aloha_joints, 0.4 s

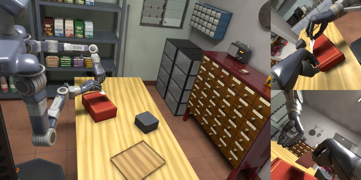R joints 43 10 -99 101 -80 -55 81, 496 12 1002, 85 3 -53, 53 2 85, 0, tips 15 42 123, 21 53 125, 4 54 124, -12 49 121, -28 51 109. L joints 40 74 -81 70 104 -75 -63, 536 140 972, 0 0 -100, -5 100 0, 5, tips 15 -36 125, 21 -57 125, 4 -57 125, -12 -57 121, -27 -60 109. Torso joints 621. Base. Camera 23 -1070 1727, 50 70 -51, 85 -50 15
[0.698, 1.299, -1.408, 1.221, 1.822, -1.300, -1.093, 0.06, 0.015, -0.036, 0.125, 0.021, -0.057, 0.125, 0.004, -0.057, 0.125, -0.012, -0.057, 0.121, -0.027, -0.060, 0.109, 0.755, 0.168, -1.729, 1.770, -1.389, -0.967, 1.422, 0.00, 0.015, 0.042, 0.123, 0.021, 0.053, 0.125, 0.004, 0.054, 0.124, -0.012, 0.049, 0.121, -0.028, 0.051, 0.109, 0.621, 0.000, 0.000, 0.000]

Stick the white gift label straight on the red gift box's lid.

[0.698, 1.298, -1.408, 1.221, 1.822, -1.300, -1.093, 0.06, 0.015, -0.036, 0.125, 0.021, -0.057, 0.126, 0.004, -0.056, 0.125, -0.012, -0.057, 0.121, -0.027, -0.060, 0.109, 0.757, 0.172, -1.730, 1.771, -1.388, -0.963, 1.425, 0.00, 0.016, 0.049, 0.120, 0.021, 0.048, 0.122, 0.005, 0.051, 0.123, -0.012, 0.049, 0.120, -0.028, 0.051, 0.109, 0.621, 0.000, 0.000, 0.000]
